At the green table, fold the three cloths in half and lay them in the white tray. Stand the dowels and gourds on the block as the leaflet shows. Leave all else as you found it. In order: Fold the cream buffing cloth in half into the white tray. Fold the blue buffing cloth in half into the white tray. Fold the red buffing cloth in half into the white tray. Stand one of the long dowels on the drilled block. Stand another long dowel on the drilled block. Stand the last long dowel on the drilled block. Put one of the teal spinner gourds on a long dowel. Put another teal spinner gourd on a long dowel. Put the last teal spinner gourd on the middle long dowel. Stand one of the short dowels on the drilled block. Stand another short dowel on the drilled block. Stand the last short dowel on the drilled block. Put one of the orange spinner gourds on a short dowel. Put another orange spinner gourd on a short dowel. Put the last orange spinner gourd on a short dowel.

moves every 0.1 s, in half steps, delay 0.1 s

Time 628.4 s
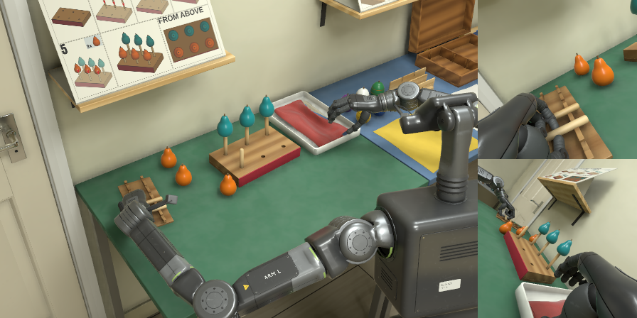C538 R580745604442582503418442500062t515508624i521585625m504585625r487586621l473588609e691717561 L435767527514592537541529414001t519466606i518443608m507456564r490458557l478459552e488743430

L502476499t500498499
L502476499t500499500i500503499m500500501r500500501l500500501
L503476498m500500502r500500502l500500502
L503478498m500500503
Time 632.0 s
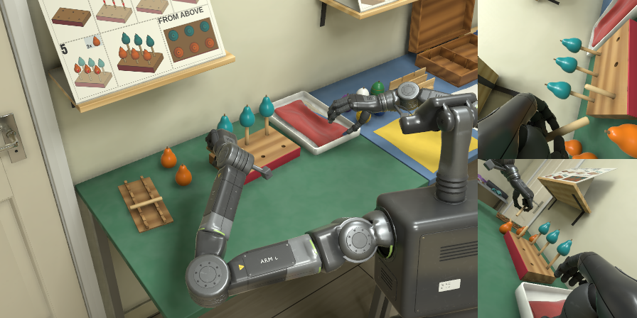C538 R580746604442582503418442500062t515508624i521585625m504585625r487586621l473588609e691717562 L484734552452577542479537409002t518466606i518443608m507456567r490458560l479460555e483731438

L544490521500508521500
L544490521500508521500
L542492522500508521500
L542494522499508519500
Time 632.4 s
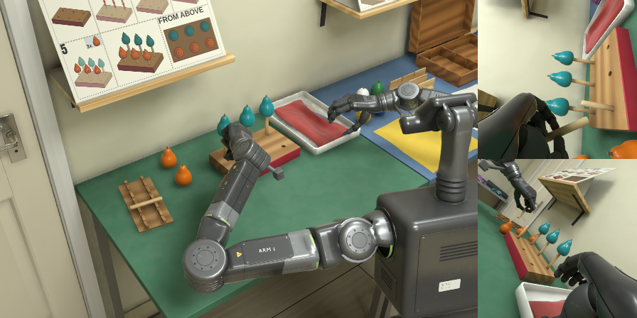C538 R580745604442582503418442500062t515508624i521585625m504585625r487586621l473588609e691717562 L492732557444569546469533411002t518466606i518443608m507456567r490458560l479460555e482725443

L542498522499508519500
L541498523500508521500
L539500524500508521500
L536502523500508521500
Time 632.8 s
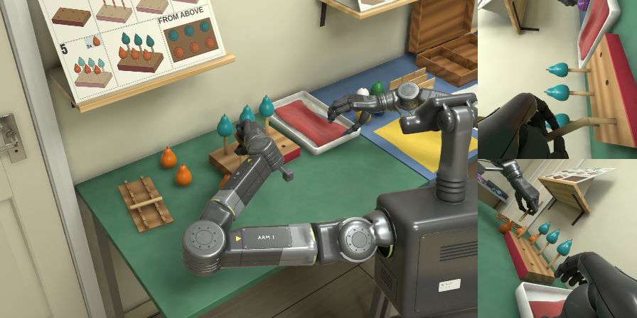C538 R580745604442582503418442500062t515508624i521585625m504585625r487586621l473588609e691717562 L500732562437561549459528413002t518466606i518443608m507456567r490458560l479460555e481719450

L536506526500508521500
L532508528500508521500
L530510529500508521500
L530510531500508521500
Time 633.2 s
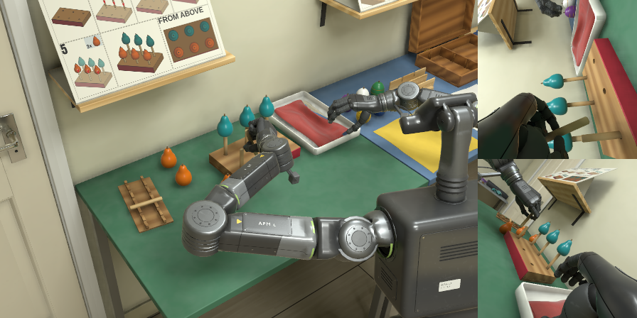C538 R580746604442582504418442500062t515508624i521585625m504585625r487586621l473588609e691717562 L507734568432551552451521415002t518466606i518443608m507456567r490458560l479460555e481712458

L528512532500508521500e508478553
L527512535500508521500e510482557
L527510535500508521500e510482554
L525510536500508521500e514482557
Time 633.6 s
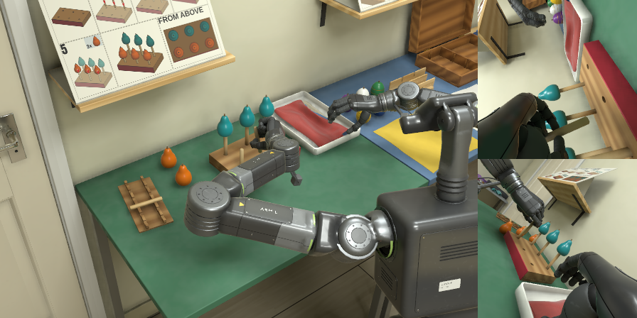C538 R580745604443582504418442500062t515508624i521585625m504585625r487586621l473588609e691717562 L512736576428541556444513418002t518466606i518443608m507456567r490458560l479460555e482707469

L522512538499508519500e511490551
L518512536500506516500e511494547
L513518523500504512500e508500534
L508520509501502506500e505502520
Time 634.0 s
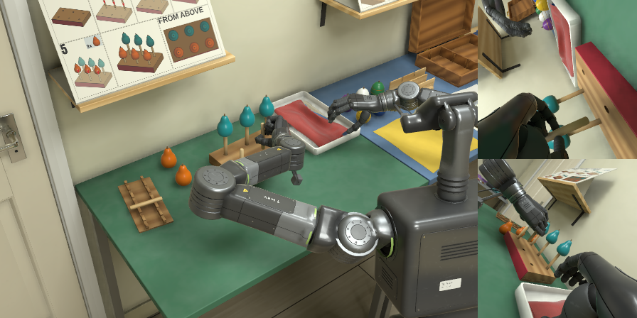C538 R580745604442582504418442500062t515508624i521585625m504585625r487586621l473588609e691716561 L516739584426532559439505421002t518466606i518443608m507456567r490458560l479460555e484705479

L503512501
L501500497501502502500
hold
L502496499500500500500
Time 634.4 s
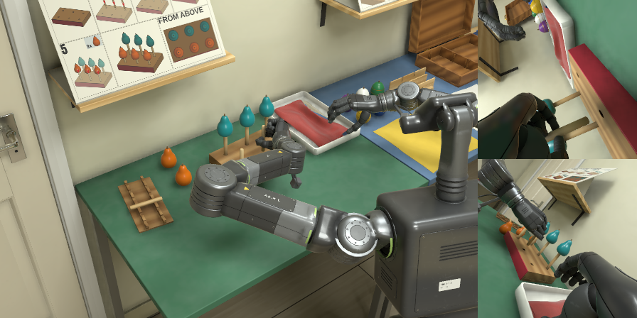C538 R580745604442582504418442500062t515508624i521585625m504585625r487586621l473588609e691717562 L516741584426530560438504422002t518466606i518443608m507456567r490458560l479460555e485705481

hold
hold
hold
L502500496
L502504496
